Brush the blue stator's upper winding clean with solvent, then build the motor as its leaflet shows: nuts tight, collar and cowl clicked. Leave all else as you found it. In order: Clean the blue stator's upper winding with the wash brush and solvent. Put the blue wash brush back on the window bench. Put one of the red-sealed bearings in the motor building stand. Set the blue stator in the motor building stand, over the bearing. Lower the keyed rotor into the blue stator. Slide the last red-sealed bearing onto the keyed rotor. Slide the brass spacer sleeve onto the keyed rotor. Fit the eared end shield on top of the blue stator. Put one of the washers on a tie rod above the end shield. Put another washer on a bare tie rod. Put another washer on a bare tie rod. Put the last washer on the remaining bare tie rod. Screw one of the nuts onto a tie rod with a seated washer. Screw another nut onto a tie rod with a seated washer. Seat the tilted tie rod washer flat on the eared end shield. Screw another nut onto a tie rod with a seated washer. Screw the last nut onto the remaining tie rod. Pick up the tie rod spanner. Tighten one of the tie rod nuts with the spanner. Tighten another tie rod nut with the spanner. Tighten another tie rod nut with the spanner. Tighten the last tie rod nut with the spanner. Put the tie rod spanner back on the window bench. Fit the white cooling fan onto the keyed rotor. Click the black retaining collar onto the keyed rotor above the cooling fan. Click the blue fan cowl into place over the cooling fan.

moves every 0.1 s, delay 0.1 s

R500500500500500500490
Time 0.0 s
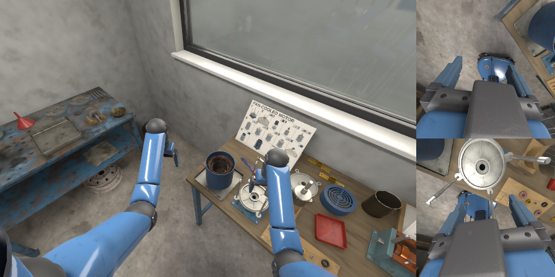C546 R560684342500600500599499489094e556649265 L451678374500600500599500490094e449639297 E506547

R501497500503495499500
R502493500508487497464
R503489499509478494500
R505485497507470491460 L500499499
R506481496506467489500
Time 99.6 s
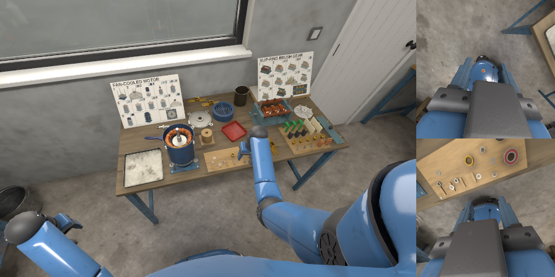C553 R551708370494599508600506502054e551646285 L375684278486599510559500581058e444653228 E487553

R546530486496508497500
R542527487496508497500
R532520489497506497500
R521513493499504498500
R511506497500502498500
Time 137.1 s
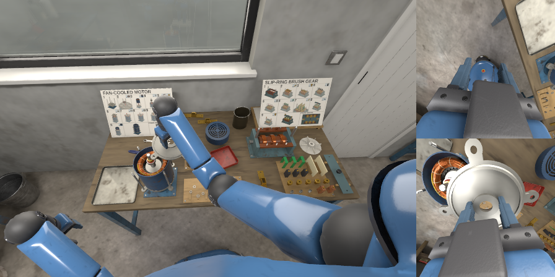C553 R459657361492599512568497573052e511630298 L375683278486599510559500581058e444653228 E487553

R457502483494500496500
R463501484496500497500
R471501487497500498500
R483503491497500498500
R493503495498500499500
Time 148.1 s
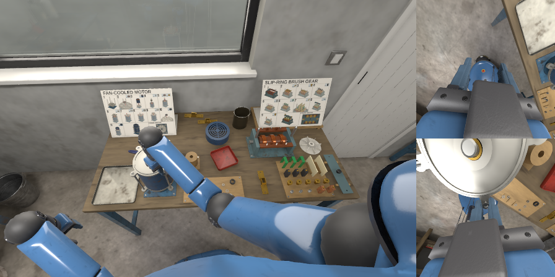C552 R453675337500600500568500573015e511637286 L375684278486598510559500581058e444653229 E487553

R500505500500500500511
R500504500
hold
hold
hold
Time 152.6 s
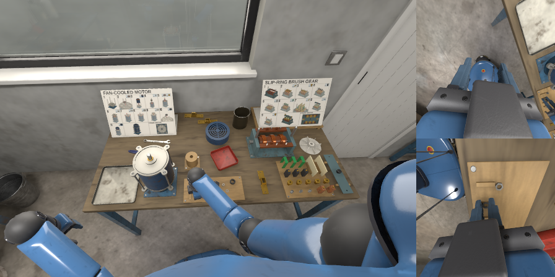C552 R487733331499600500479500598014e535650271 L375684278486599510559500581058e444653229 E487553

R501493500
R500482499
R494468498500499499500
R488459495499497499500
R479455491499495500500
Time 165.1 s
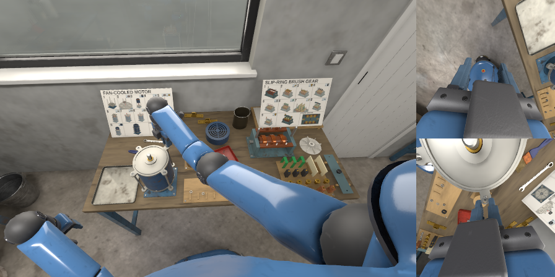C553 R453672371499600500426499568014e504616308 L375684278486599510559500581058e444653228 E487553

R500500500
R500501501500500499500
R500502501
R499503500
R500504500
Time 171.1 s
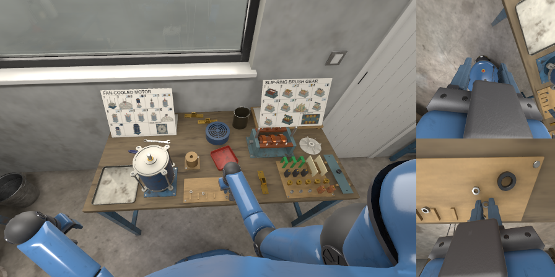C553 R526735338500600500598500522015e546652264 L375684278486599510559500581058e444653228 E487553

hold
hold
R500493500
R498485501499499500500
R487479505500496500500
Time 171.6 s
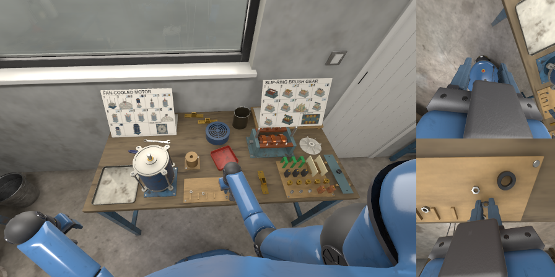C553 R526733338500600500598500522014e546652264 L375684278486599510559500581058e444653228 E487553

R475478509500493500500
R465475513500492500500
R460473515500491500500
R466478513500492500500
R477485509500495501500
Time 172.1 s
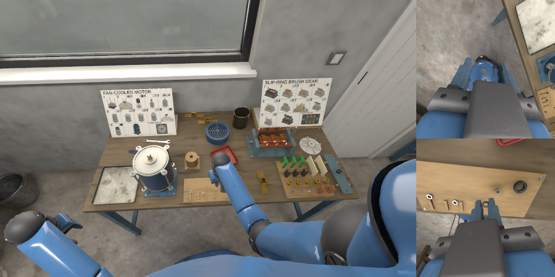C553 R511721343501600500594499534014e542651270 L375684278486598510559500581058e444653228 E487553

R489492504
hold
hold
hold
hold
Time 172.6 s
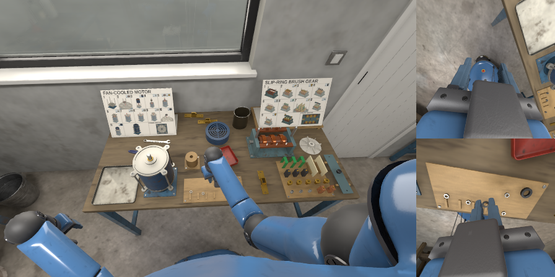C553 R505717345500600500593500538014e539650273 L375684278486599510559500581058e444653228 E487553

hold
R500500501
R500500501
R500500501
hold
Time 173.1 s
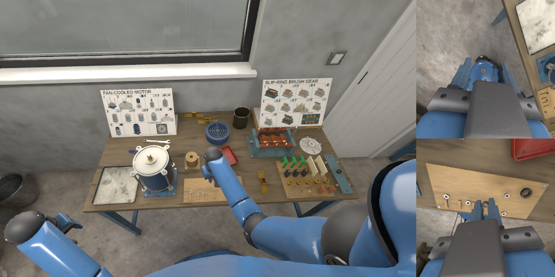C553 R505717346500600500593500538014e539650273 L375684278486599510559500581058e444653228 E487553

hold
B500500501
B505499511
B512497528
B518495543
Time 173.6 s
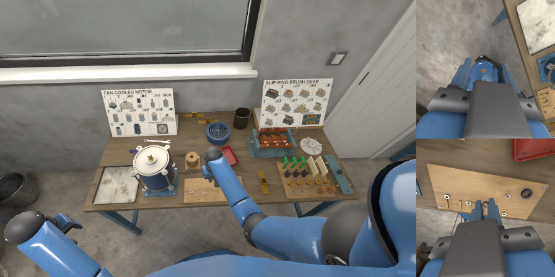C552 R505717346500600500593500538014e539650274 L375683278486598510559500581058e444653229 E487553

B520495549
B519495545
B513496532
hold
hold
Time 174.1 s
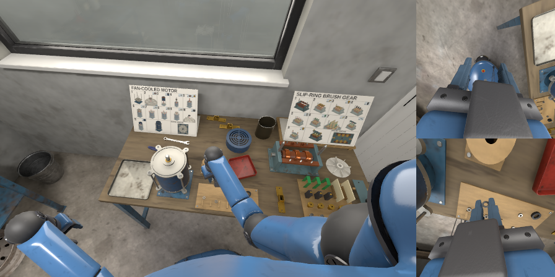C553 R505717345500600500593500538014e540649272 L375684277486599509559501581058e445653226 E487553

hold
hold
hold
hold
hold
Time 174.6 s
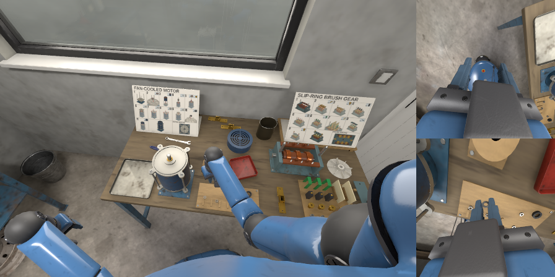C552 R505717346500600500593500538014e539650275 L375683279486598510559500581058e444653229 E487553

hold
hold
R500497499
R499491505
R497483512501499500500
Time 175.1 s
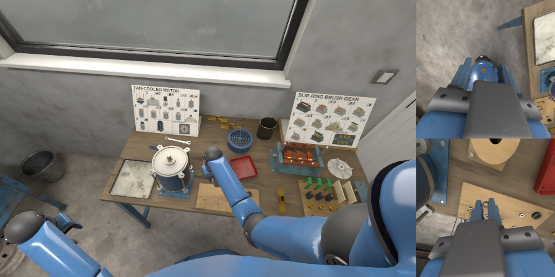C552 R505716346500600500593500538014e539650274 L375684278486599510559500581058e444653229 E487553

R494471520501497500500
R491462526501496501500
R488456529501496501500
R486454528500496500500
R482453527500497499500
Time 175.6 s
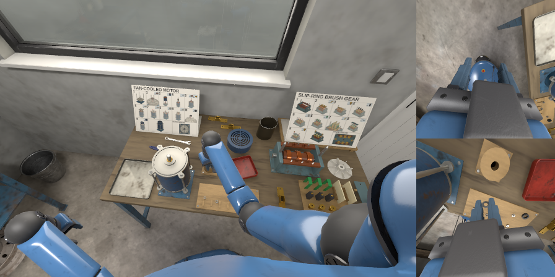C553 R501699357498600502591501542014e535646283 L375684278486599510559500581058e444653228 E487553

R478455526499496499500
R471458523498495499500
R465461520498496499500
R458467514498496499500
R451475508499495500500
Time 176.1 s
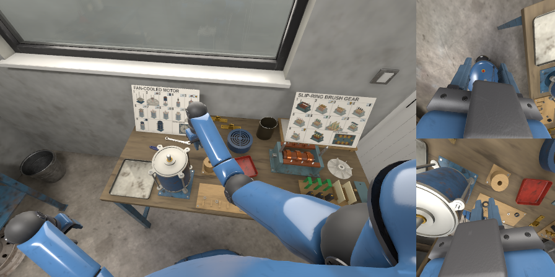C553 R487676371500600500587500549014e523633301 L375684278486599510559500581058e444653228 E487553

R446484502501494500500
R444491497502495501500
R445497493502496502500
R448501492502496502500
R457504492501496501500
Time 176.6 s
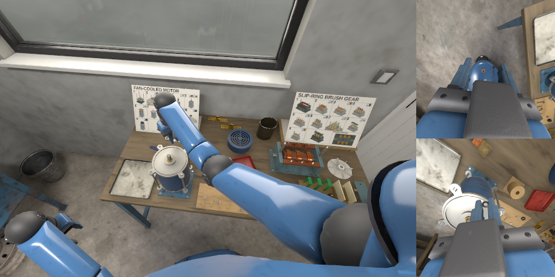C553 R458668372500600500582500557014e507618308 L375684278486599510559500581058e444653228 E487553

R469506494
R483509497500499500500
R493509498499499500500
R499506499
hold
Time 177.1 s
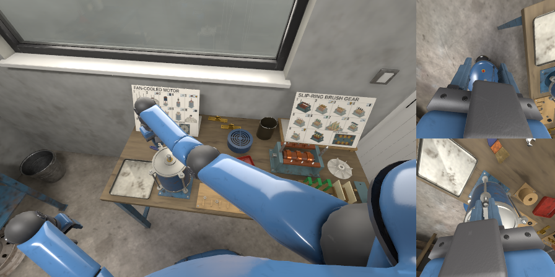C553 R444672369500600500579500561014e497608309 L375684278486599510559500581058e445653228 E487553

hold
hold
R500500500
R500501502
R500502503
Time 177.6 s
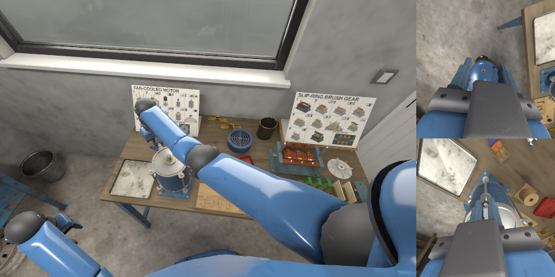C553 R443672369500600500579500561014e497608310 L375684278486599510559500581058e444653228 E487553

R500503502
R500504501
R501504500
R500504500
R500505499
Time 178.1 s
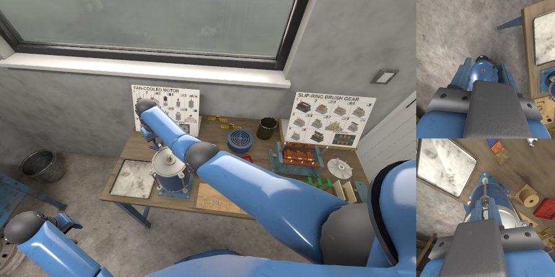C553 R443674370500600500579500561014e497607310 L375684278486599510559500581058e444653228 E487553

R500505499
R500506499
R500506500500500499512
hold
hold
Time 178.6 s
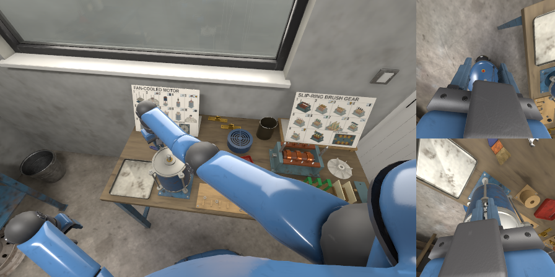C553 R443676370500600500579500561012e496606311 L375684278486599510559500581058e444653228 E487553

R501499499
hold
hold
hold
R499496502499500501500
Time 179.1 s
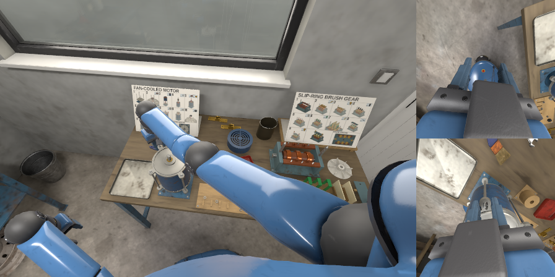C553 R443676370500600501579499561027e496606311 L375684278486599510559500581058e444653228 E487553

R499493503
R500493504
R500496503
R500497502
R500499501
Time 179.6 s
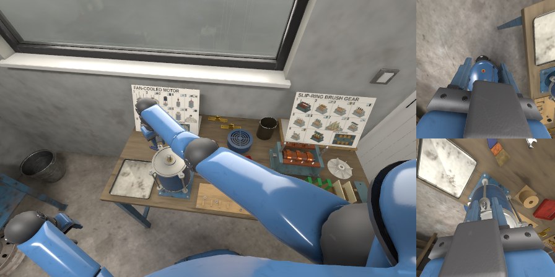C553 R443674371499600500579501561027e496603312 L375684278486599510559500581058e444653228 E487553

hold
R500500500500500500474
hold
hold
hold
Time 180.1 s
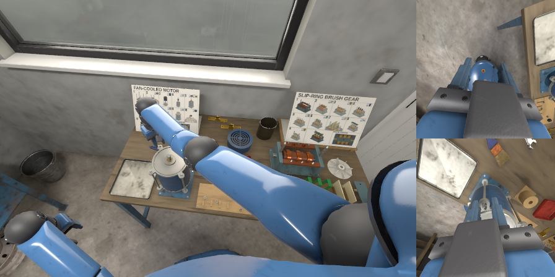C553 R443674372499600500579501561027e496603312 L375684278486599510559500581058e444653228 E487553

hold
hold
hold
hold
R500492499
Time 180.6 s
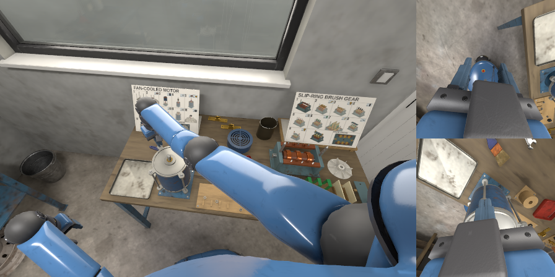C553 R443674372499600500579501561001e496603312 L375684278486599510559500581058e444653228 E487553

R501486500
R508486502501500500500
R518489503501500501500
R533492504
R547494506499500499500
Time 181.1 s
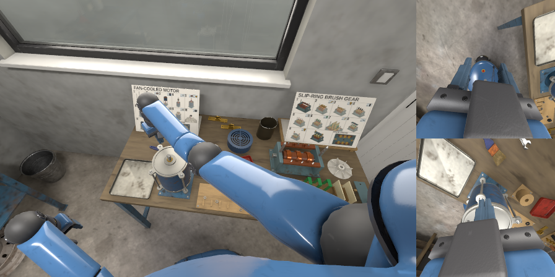C553 R447668372499600501579500561001e500609311 L375684278486599510559500581058e445653228 E487553

R555497505498500498500
R558502502
R558510496499500499500
R555518491
R549526485
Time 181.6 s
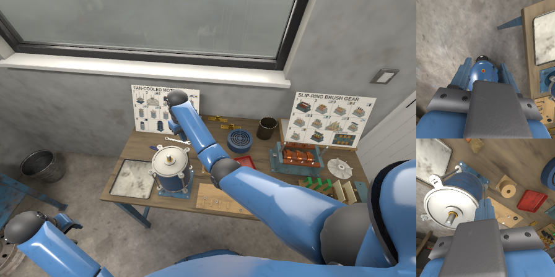C553 R475668373500600499579501561001e516626307 L375684278486599510559500581058e444653228 E487553

R542533479501500500500
R535539474
R531541471501500500500
R528541470
R528541469
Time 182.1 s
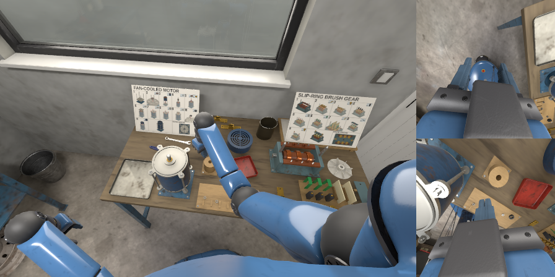C553 R497687361499600500579500561001e531642290 L375684278486599510559500581058e444653228 E487553

R527541467499500499500
R527541467498500498500
R526541468
R525542470498500499500
R520543477499501500500
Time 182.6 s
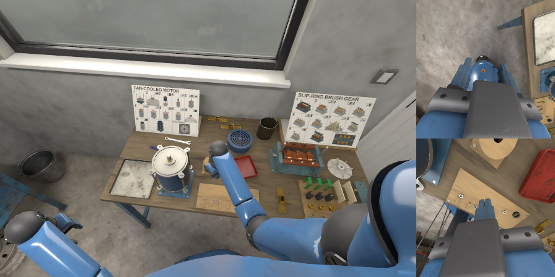C553 R512710344501600499579500561001e542651270 L375684278486599510559500581058e444653228 E487553

R513540484501500501500
R507532492502500500500
R503521498502500500500
R500510500
hold
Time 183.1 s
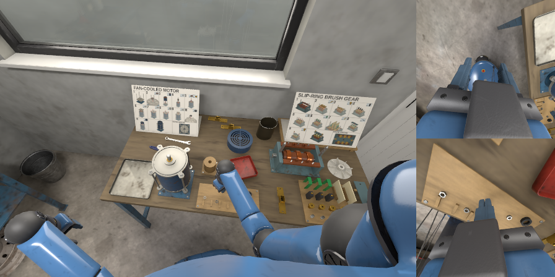C553 R519729336501600500579500561001e545652263 L375684278486599510559500581058e444653228 E487553

R500500500
hold
hold
R500502500
R500505500
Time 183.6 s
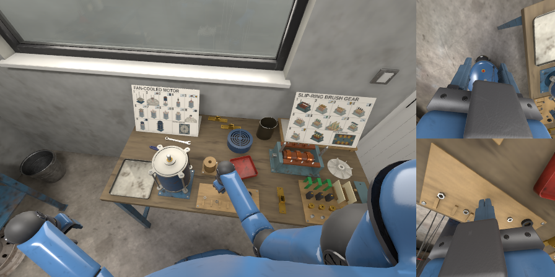C553 R519730336501600500579500561001e545652263 L375684278486599510559500581058e444653228 E487553

R500504500
R500503500500500500517
hold
hold
hold
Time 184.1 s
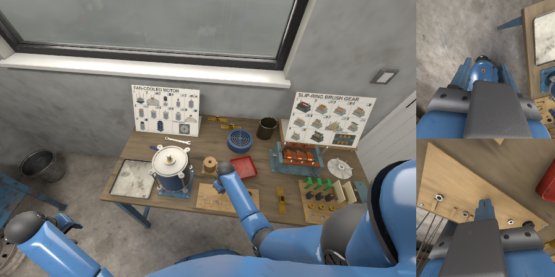C553 R519732336501600500579500561001e545652264 L375684278486599510559500581058e444653228 E487553

hold
hold
hold
R503499502
R506499504
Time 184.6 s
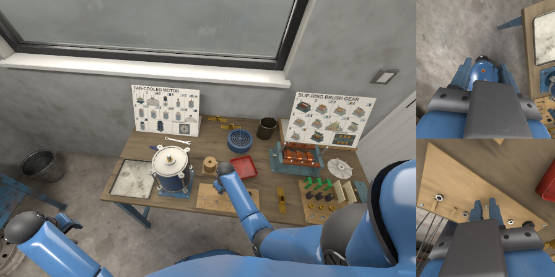C553 R519732336501600500579500561018e545652264 L375684278486599510559500581058e444653228 E487553

R507500505
R506499505500500500512
R504495502
R502491498
R501488495
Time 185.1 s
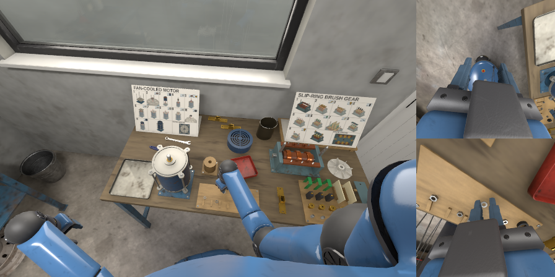C553 R522731338500600500579500561019e545652264 L375684278486599510559500581058e444653228 E487553

R500487495
R500492496
hold
hold
hold
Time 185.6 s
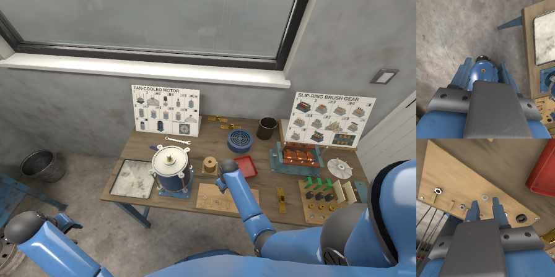C552 R522726336501600500579500561030e546652262 L375684278486599510559500581058e444653229 E487553

R500507500
R499515499500500501500
R499517499
R500516499
R500512500
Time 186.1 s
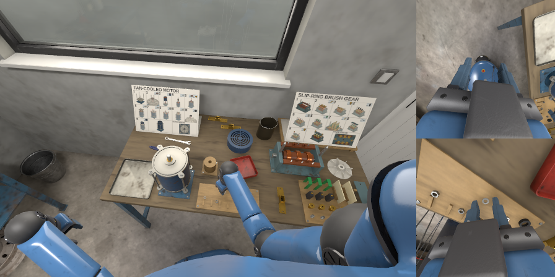C553 R522731336500600500579500561030e546652263 L375684278486599510559500581058e444653228 E487553

R500507500
R500503500
hold
hold
R500502500500500500482
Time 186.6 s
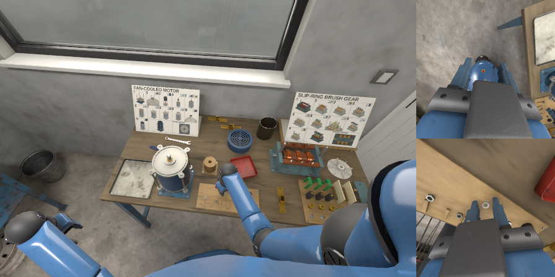C552 R522735337500600500579500561030e546652264 L375684278486598510559500581058e444653229 E487553

hold
hold
hold
hold
hold
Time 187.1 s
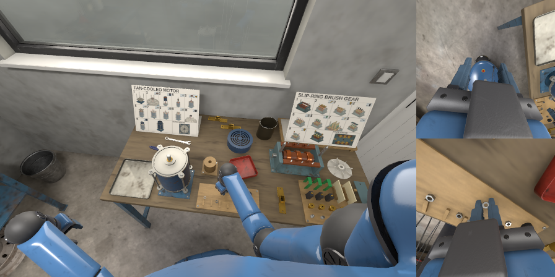C552 R522735336500600500579500561014e546652264 L375684278486599510559500581058e444653229 E487553

R500492500500500501497
R499481501
R493468506499500500500
R486460512
R479456520501500500500
